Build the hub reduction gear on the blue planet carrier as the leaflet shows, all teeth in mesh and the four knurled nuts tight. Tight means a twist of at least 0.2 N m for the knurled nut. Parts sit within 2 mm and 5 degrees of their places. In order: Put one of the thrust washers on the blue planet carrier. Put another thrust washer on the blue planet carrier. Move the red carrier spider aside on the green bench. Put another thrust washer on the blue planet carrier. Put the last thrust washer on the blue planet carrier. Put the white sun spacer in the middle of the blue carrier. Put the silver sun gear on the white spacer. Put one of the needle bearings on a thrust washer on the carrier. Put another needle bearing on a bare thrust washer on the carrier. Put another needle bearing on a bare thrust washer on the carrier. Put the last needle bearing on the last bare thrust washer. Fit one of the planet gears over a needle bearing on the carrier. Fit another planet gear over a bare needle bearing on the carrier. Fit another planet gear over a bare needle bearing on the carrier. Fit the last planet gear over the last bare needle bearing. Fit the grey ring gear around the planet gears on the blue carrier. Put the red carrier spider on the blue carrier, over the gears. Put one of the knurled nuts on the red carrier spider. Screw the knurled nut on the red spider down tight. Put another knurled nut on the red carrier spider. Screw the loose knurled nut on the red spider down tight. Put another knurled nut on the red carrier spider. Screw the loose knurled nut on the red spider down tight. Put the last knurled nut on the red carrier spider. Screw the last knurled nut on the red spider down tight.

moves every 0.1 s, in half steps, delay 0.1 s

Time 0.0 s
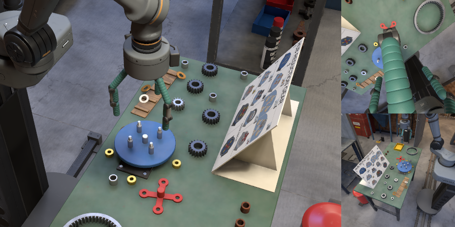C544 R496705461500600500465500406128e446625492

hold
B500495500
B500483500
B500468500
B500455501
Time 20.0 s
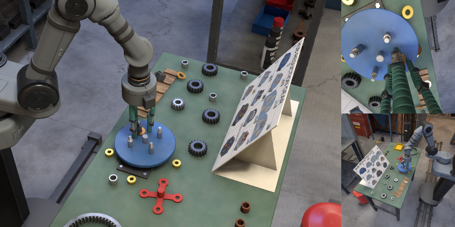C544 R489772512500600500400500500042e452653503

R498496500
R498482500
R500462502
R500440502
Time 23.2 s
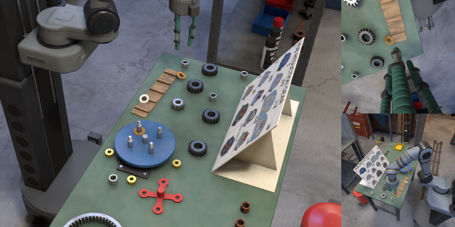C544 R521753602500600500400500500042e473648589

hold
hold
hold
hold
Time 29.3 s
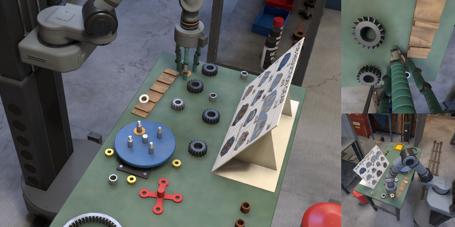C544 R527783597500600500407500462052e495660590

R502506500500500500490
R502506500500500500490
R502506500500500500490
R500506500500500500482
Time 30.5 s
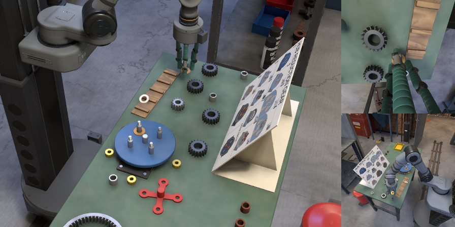C544 R525774590500600500407500462036e489656586

R476470406
R474478403
R474480403
R474484401
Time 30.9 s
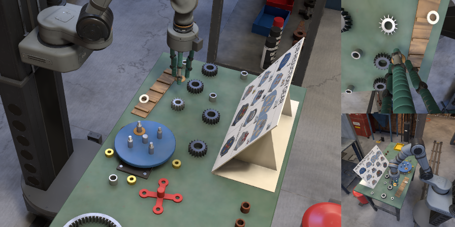C544 R520768570500600501407500462036e479652573

R476486400
R478486402
R480484404498502500500
R478482404
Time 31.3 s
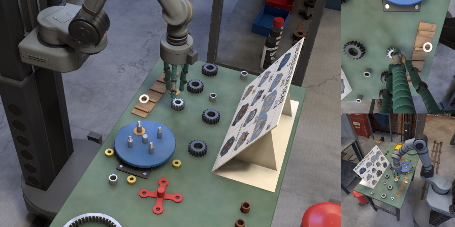C544 R515765548500600501407500462036e473651562

R476484404
R476484404
R476482404
R476486404
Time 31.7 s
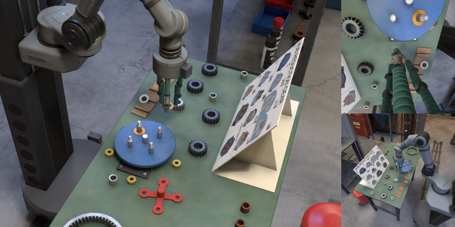C544 R510761527500600500407500463036e468652551

R476494408
R480502422
R485508442
R493506468
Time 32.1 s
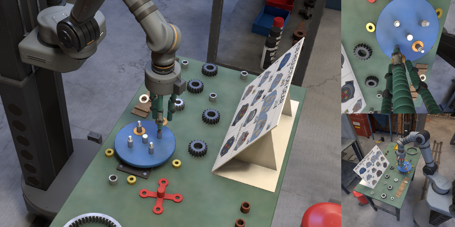C544 R505760509500600501407500463036e466654541

hold
hold
hold
R500516502
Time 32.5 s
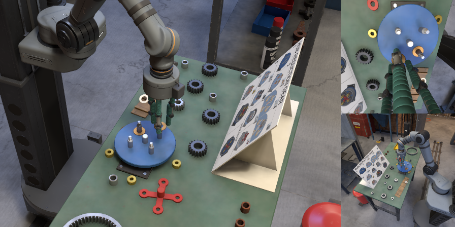C544 R504760506500600500407500463036e466655539

R498530502
R498540500
R500542498
R498538500
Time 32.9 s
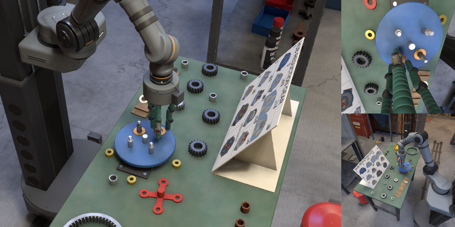C544 R504767506500600500407500463036e468657537

R500528500
R500516502
hold
R500500500
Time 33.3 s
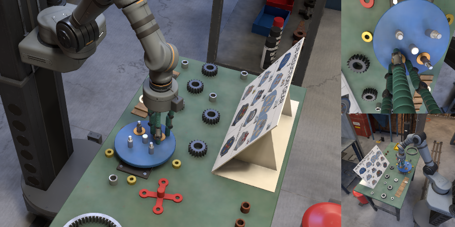C544 R504773506500600500407500463036e471659535

hold
R500500500500500500514
R500500500500500500505
hold
hold
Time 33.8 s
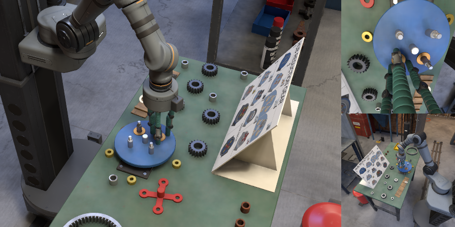C544 R504772506500600500407500463042e471659535

R500496500
R500476498
R498450498500504500500
R498422498500520500500
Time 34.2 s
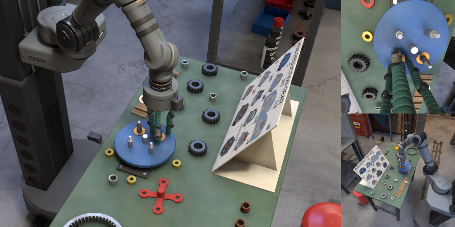C544 R504770506500600500407500463041e470658536

R498410490502540500491e468480517
R501440460502564500500e488500488
R503484424502582502500e513522458
R506520404502592502500
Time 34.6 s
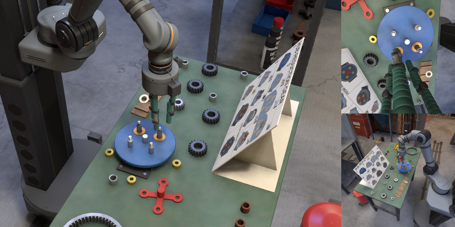C544 R504754503501600500400501490035e464655538

R506536402500594500500
R504540404498592500500
R504540402498592500500
R506540400498592500500
